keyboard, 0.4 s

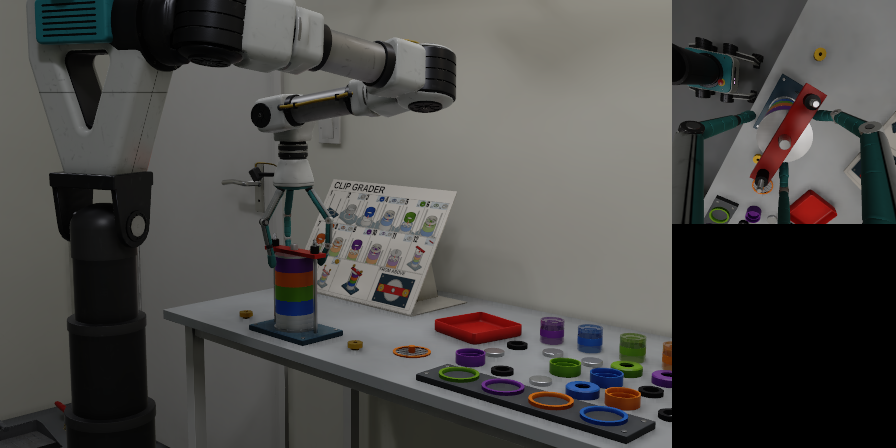R -86 328 1762, 0 100 0, 73 0 69, 97, tips 0 -55 199, 48 27 199, -48 27 199. Base. Camera 1283, 0 14 99, 100 1 0

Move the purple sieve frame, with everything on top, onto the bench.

> f1
